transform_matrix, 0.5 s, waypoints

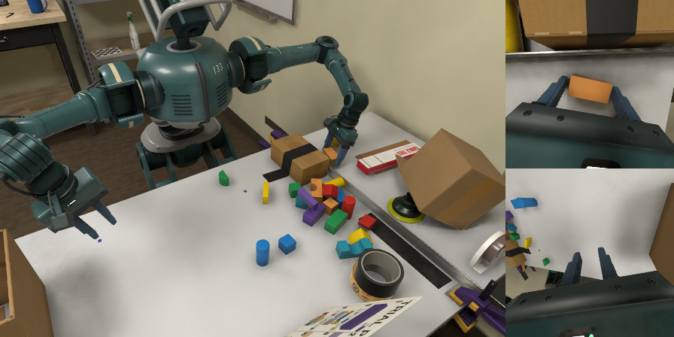R 452 -371 232, -5 30 -95, 16 -94 -31, 31. L 315 389 25, -6 -25 -97, -96 26 -1, 80. Base. Camera 999 -353 744, -67 41 -63, 52 85 0
right matrix: 0.986 0.157 -0.053 0.452 0.166 -0.939 0.302 -0.371 -0.002 -0.306 -0.952 0.232; gripper: 0.031
left matrix: -0.256 -0.965 -0.063 0.315 -0.931 0.263 -0.251 0.389 0.259 -0.006 -0.966 0.025; gripper: 0.080
base: 0.000 0.000 0.000

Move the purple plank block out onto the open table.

right matrix: 0.990 0.140 -0.032 0.457 0.143 -0.943 0.302 -0.267 0.012 -0.303 -0.953 0.214
left matrix: 0.010 -0.998 -0.069 0.336 -0.966 0.008 -0.258 0.374 0.258 0.069 -0.964 0.106
